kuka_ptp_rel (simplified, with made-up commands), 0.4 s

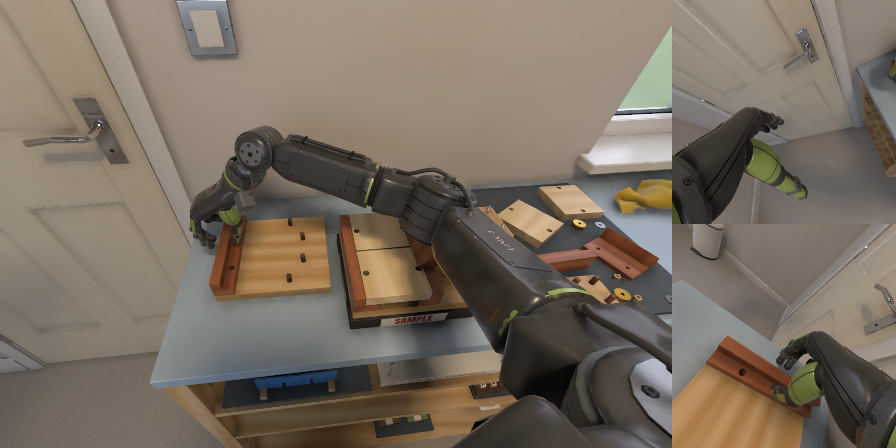R joints 74 22 -69 72 86 -64 -26, 582 -23 66, 3 1 -100, 36 93 2, 30, tips 15 23 125, 24 69 126, 6 68 125, -10 40 66, -21 39 60. L joints 109 65 -72 102 83 -93 36, 480 329 318, 0 0 -100, -100 0 0, 96, tips 15 12 123, 21 -106 124, 4 -106 125, -13 -107 122, -28 -104 102. Torso joints 339. Base. Camera 97 -36 513, 65 -33 -69, -45 -89 0

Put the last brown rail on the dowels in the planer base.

R: PTP_REL {A1 4.04, A2 0.30, A3 -0.01, A4 0.55, A5 2.25, A6 -2.65, A7 1.66}
R: GRIP(28.4)
R: SET_thumb({thumb_x -0.4, thumb_y 1.7, thumb_z -0.2})
L: PTP_REL {A1 0.02, A2 -0.06, A3 0.00, A4 -0.07, A5 -0.01, A6 -0.03, A7 -0.01}
